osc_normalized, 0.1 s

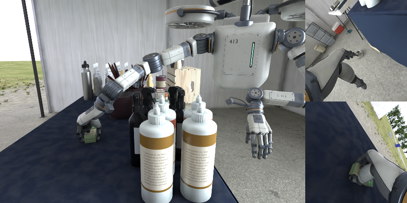R 530 -512 758, -13 -11 -98, 65 -76 0, 26, tips 15 17 125, 15 73 126, 6 44 73, -10 40 65, -22 39 59. L 242 82 712, 0 0 -100, -97 -24 0, 96, tips 15 12 123, 21 -106 124, 4 -106 125, -13 -107 122, -28 -104 102. Camera 1011 18 1079, -87 -43 -25, -45 89 -1

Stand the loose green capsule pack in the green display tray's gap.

[0.000, 0.000, 0.000, 0.000, 0.000, 0.000, 0.52, 0.000, 0.000, 0.000, 0.000, 0.000, 0.000, 0.000, 0.000, 0.000, 0.000, 0.000, 0.000, 0.000, 0.000, 0.000, 0.000, 0.000, 0.000, 0.000, 0.000, 0.000, -1.00, 0.000, 0.000, 0.000, 0.000, 0.000, 0.000, 0.000, 0.000, 0.000, 0.000, 0.000, 0.000, 0.000, 0.000, 0.000]
